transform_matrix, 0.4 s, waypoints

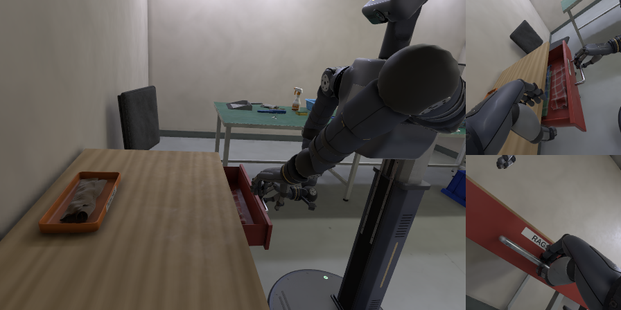R 314 -201 706, 85 -1 -53, 53 0 85, 0, tips 16 41 123, 21 55 125, 4 56 124, -12 59 121, -27 57 108. L 377 68 868, 6 -16 -99, -36 92 -17, 58, tips 15 -10 124, 21 -83 125, 4 -83 125, -13 -84 121, -28 -86 109. Base. Camera 650 769 1279, -19 -91 -36, -98 17 9
right matrix: 0.005 0.532 0.847 0.314 1.000 0.001 -0.006 -0.201 -0.004 0.847 -0.532 0.706; gripper: 0.000; thumb: 0.016 0.041 0.123; index: 0.021 0.055 0.125; middle: 0.004 0.056 0.124; ring: -0.012 0.059 0.121; little: -0.027 0.057 0.108
left matrix: -0.930 -0.363 0.060 0.377 -0.368 0.916 -0.162 0.068 0.004 -0.172 -0.985 0.868; gripper: 0.058; thumb: 0.015 -0.010 0.124; index: 0.021 -0.083 0.125; middle: 0.004 -0.083 0.125; ring: -0.013 -0.084 0.121; little: -0.028 -0.086 0.109
base: 0.000 0.000 0.000

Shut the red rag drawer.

right matrix: 0.004 0.531 0.847 0.375 1.000 -0.003 -0.002 -0.203 0.001 0.847 -0.531 0.707; thumb: 0.018 0.063 0.113; index: 0.020 0.044 0.121; middle: 0.005 0.053 0.122; ring: -0.012 0.058 0.121; little: -0.027 0.055 0.108
left matrix: -0.930 -0.363 0.059 0.377 -0.368 0.916 -0.162 0.067 0.005 -0.172 -0.985 0.868; ring: -0.012 -0.083 0.122
